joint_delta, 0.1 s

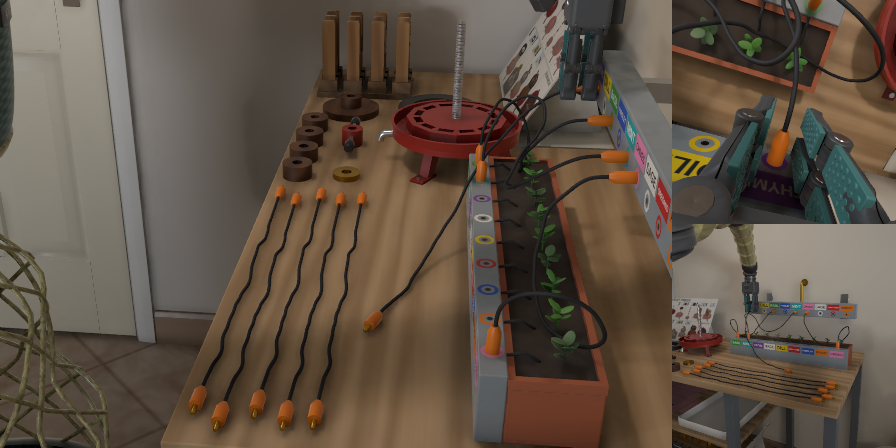R joints 110 -7 13 44 -10 -68 28, 1006 -42 220, -1 0 -100, 23 97 0, 26. Torso joints 709. Base. Camera 494 -1295 642, 11 89 -45, 99 -12 0

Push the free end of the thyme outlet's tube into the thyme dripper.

R511500500511500504502500 B500500500
